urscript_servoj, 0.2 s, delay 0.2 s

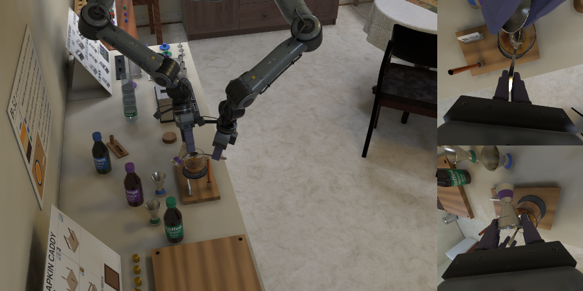R joints 69 5 -117 84 -36 -38 38, 454 75 137, 41 23 -88, -76 -45 -47, 47. L joints 57 39 -94 85 -52 -11 -143, 440 171 107, 0 -26 -96, -100 1 0, 11. Torso joints 758. Base. Camera 1778 505 1251, -76 -19 -62, -22 98 -3
servoj([1.2130, 0.0864, -2.0490, 1.4710, -0.6347, -0.6594, 0.6665]) # right
rq_move(128) # right
servoj([0.9941, 0.6875, -1.6399, 1.4842, -0.8999, -0.1885, -2.4924]) # left
rq_move(224) # left
set_torso([0.758])
set_base([0.000, 0.000, 0.0000])

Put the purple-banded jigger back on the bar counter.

servoj([1.2189, 0.2092, -1.9813, 1.4389, -0.5644, -0.3027, 0.6252]) # right
rq_move(173) # right
servoj([0.9951, 0.6879, -1.6394, 1.4856, -0.9013, -0.1884, -2.4913]) # left
rq_move(255) # left
